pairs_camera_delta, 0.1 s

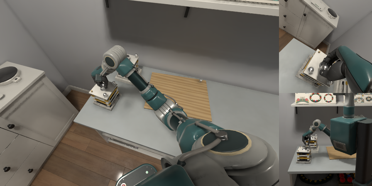R -194 -41 621, 1 60 80, -93 -29 23, 9, tips 15 33 125, 21 58 126, 3 56 126, -10 40 66, -21 39 60. Base. Head -26 54. Camera 673, 0 -59 -81

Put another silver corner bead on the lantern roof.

position x=-54 y=-9 z=-2 rotation rx=+0.5 ry=+0.1 rz=+0.3 grip=-9 thumb thumb_x=+1 thumb_y=+24 thumb_z=-9 index index_x=-1 index_y=-11 index_z=-4 middle middle_x=+1 middle_y=-10 middle_z=-5 ring ring_x=+0 ring_y=+0 ring_z=+0 little little_x=+0 little_y=+0 little_z=+0 | base forward=+0 left=+0 turn_left=+0.0
